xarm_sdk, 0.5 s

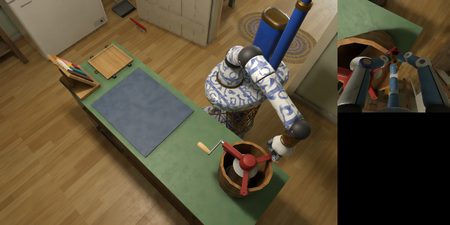R 237 494 280, 0 -1 -100, -9 100 -1, 12, tips 0 -12 147, 14 8 146, -13 7 146. Base. Camera 794 578 1333, -23 -43 -87, -84 54 -4
arm.set_servo_cartesian([236.7, 494.2, 280.1, -179.5, -0.2, -174.6])
arm.set_gripper_position(74)
arm.move_thumb(0.0, -11.8, 146.5)
arm.move_index(13.7, 8.5, 146.3)
arm.move_middle(-12.5, 7.4, 146.0)
base.move(0.0, 0.0, 0.0)

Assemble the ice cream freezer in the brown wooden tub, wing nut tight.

arm.set_servo_cartesian([235.7, 494.9, 276.1, -179.6, -0.2, -174.6])
arm.set_gripper_position(1)
arm.move_thumb(0.0, -3.9, 142.8)
arm.move_index(2.8, 3.1, 140.5)
arm.move_middle(-0.7, 2.1, 139.5)
